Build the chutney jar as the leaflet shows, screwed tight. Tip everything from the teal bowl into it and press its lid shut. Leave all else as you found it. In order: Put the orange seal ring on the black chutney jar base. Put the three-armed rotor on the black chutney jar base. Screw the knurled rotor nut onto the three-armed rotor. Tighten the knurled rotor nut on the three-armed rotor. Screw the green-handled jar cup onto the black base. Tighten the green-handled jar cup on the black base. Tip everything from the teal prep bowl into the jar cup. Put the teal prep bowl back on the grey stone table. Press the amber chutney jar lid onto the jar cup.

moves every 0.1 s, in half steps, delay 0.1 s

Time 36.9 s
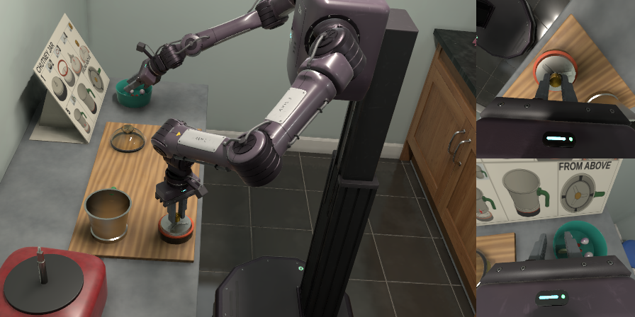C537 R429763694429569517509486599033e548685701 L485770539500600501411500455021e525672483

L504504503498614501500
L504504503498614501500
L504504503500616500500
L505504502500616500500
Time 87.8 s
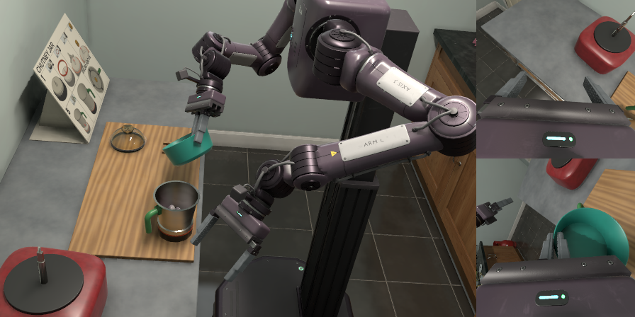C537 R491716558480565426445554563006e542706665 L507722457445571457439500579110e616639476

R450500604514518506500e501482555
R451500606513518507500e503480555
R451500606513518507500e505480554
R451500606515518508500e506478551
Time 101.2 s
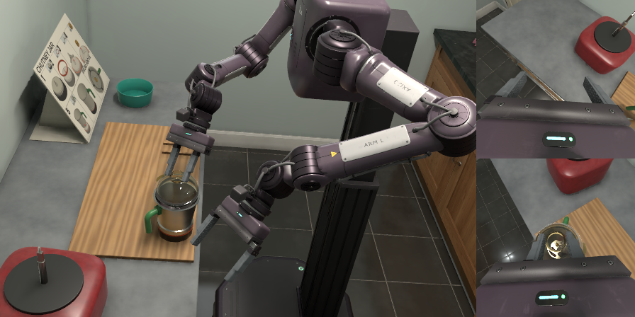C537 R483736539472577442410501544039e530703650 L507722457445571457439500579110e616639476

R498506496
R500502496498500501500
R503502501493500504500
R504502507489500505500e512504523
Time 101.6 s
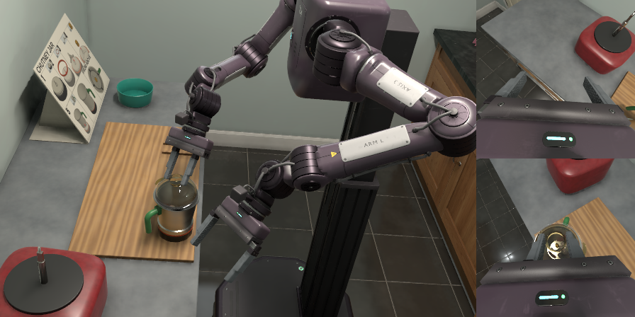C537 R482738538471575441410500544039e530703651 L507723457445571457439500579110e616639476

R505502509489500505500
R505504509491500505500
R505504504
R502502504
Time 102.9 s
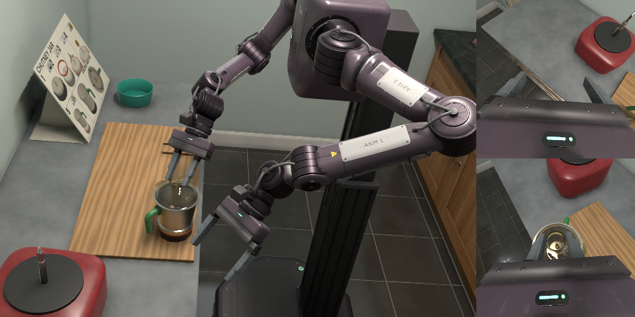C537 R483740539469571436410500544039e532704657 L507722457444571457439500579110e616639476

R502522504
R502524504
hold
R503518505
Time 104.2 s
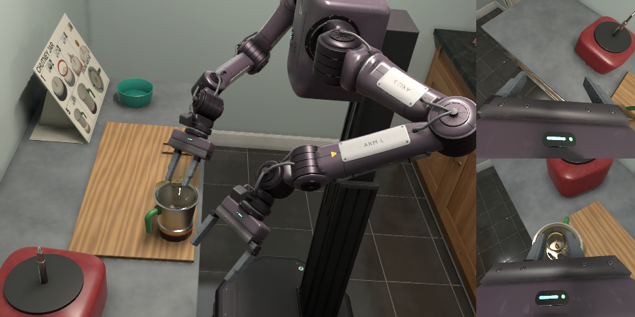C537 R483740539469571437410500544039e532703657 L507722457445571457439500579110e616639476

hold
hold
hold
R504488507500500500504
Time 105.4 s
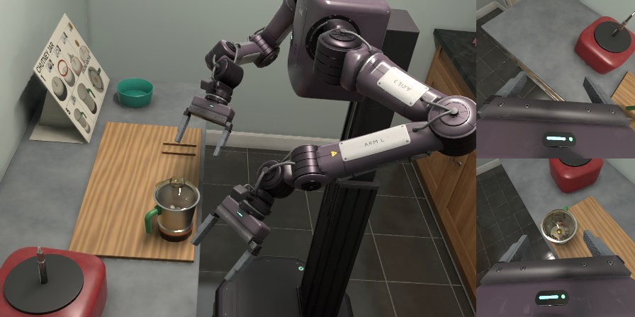C537 R496723560469571437410500544104e542704673 L507722457445571457439500579110e616639476

R527478540
R517488525
R508496512
hold
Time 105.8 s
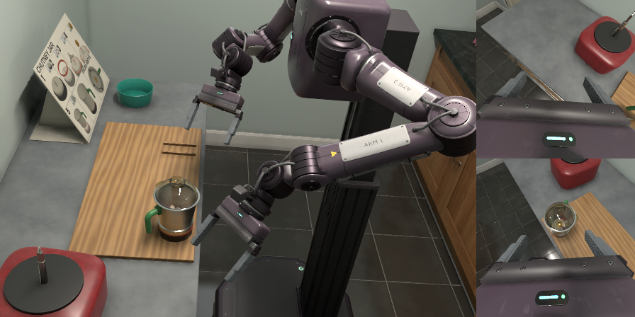C537 R500719566469571437410500544109e543703677 L507722457445571457439500579110e616639476

hold
hold
hold
hold
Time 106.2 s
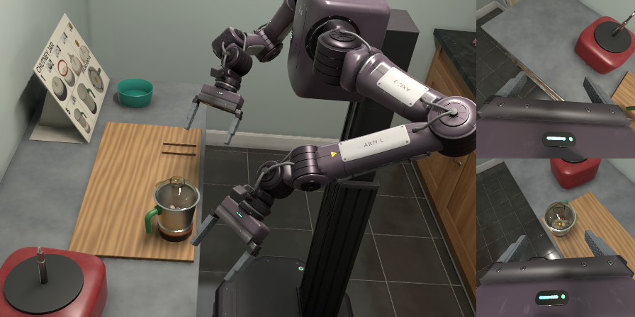C537 R500720566469571437410500544109e543702676 L507722457445571457439500579110e616639476

hold
hold
hold
hold
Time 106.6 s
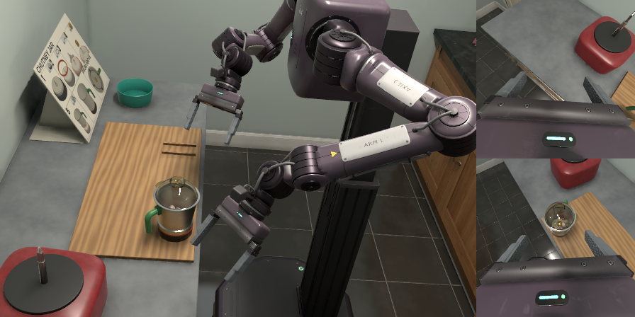C537 R500720566469571437410500544109e543702676 L507722457445571457439500579110e616639476

done
